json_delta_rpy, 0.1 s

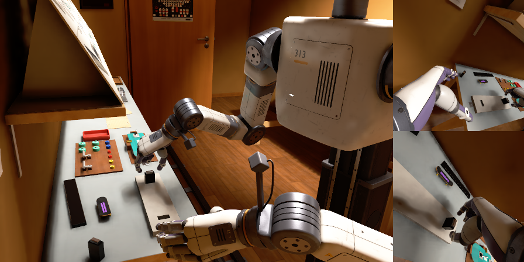R 378 -372 869, -5 -33 -94, 98 -22 2, 30, tips 14 16 124, 15 77 125, 6 44 74, -10 40 66, -21 39 58. L 463 25 957, -15 -87 -47, -99 12 11, 96, tips 15 12 123, 21 -106 124, 4 -106 125, -13 -107 122, -28 -104 102. Base. Camera 735 486 1347, -49 -80 -36, -86 51 2

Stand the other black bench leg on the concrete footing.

{"right": {"position": {"x": 14.0, "y": 14.6, "z": 5.3}, "rotation": {"roll": 2.3, "pitch": -1.4, "yaw": -2.5}, "little": {"little_x": -0.1, "little_y": -0.1, "little_z": 1.2}}}
